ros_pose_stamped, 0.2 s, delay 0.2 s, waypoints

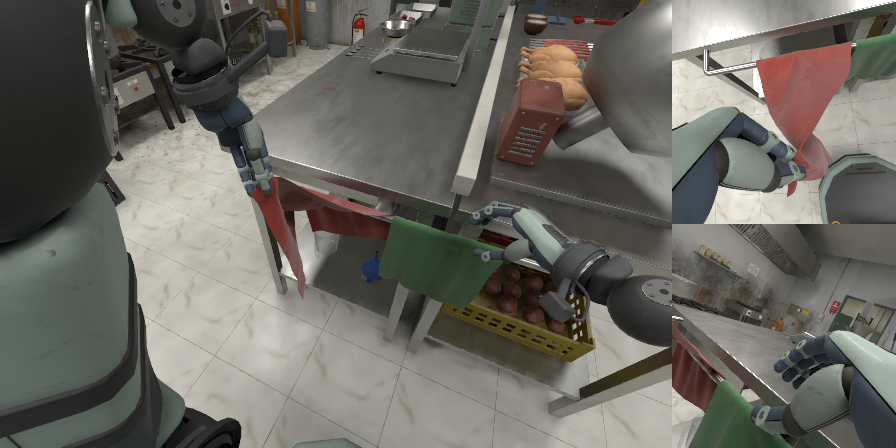R 493 -41 950, 19 67 -72, 76 36 54, 38, tips 13 14 104, 18 64 105, 4 65 105, -10 65 102. L 360 244 1054, -34 -51 -79, -69 -44 58, 0, tips 12 -33 105, 17 -41 105, 2 -40 105, -10 -38 102. Camera 126 33 1298, 62 29 -73, 43 -90 0
right_pose: {position: {x: 0.4932, y: -0.0409, z: 0.9499}, orientation: {x: -0.432, y: -0.820, z: -0.369, w: 0.077}}
right_gripper: {position: 0.0378}
right_thumb: {thumb_x: 0.0127, thumb_y: 0.0141, thumb_z: 0.1044}
right_index: {index_x: 0.0175, index_y: 0.0643, index_z: 0.1052}
right_middle: {middle_x: 0.0035, middle_y: 0.0648, middle_z: 0.1053}
right_ring: {ring_x: -0.0103, ring_y: 0.0650, ring_z: 0.1022}
left_pose: {position: {x: 0.3600, y: 0.2443, z: 1.0536}, orientation: {x: 0.847, y: -0.422, z: -0.039, w: 0.320}}
left_gripper: {position: 0.0000}
left_thumb: {thumb_x: 0.0117, thumb_y: -0.0328, thumb_z: 0.1052}
left_index: {index_x: 0.0170, index_y: -0.0410, index_z: 0.1051}
left_middle: {middle_x: 0.0022, middle_y: -0.0395, middle_z: 0.1052}
left_ring: {ring_x: -0.0101, ring_y: -0.0383, ring_z: 0.1024}

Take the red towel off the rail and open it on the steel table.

right_pose: {position: {x: 0.4940, y: -0.0401, z: 0.9500}, orientation: {x: -0.432, y: -0.819, z: -0.369, w: 0.077}}
right_thumb: {thumb_x: 0.0127, thumb_y: 0.0134, thumb_z: 0.1044}
right_index: {index_x: 0.0175, index_y: 0.0650, index_z: 0.1051}
right_middle: {middle_x: 0.0035, middle_y: 0.0649, middle_z: 0.1053}
right_ring: {ring_x: -0.0103, ring_y: 0.0648, ring_z: 0.1022}
left_pose: {position: {x: 0.3590, y: 0.2441, z: 1.0524}, orientation: {x: 0.847, y: -0.421, z: -0.036, w: 0.323}}
left_thumb: {thumb_x: 0.0152, thumb_y: -0.0558, thumb_z: 0.0955}
left_index: {index_x: 0.0162, index_y: -0.0272, index_z: 0.0992}
left_middle: {middle_x: 0.0037, middle_y: -0.0349, middle_z: 0.1025}
left_ring: {ring_x: -0.0101, ring_y: -0.0390, ring_z: 0.1023}
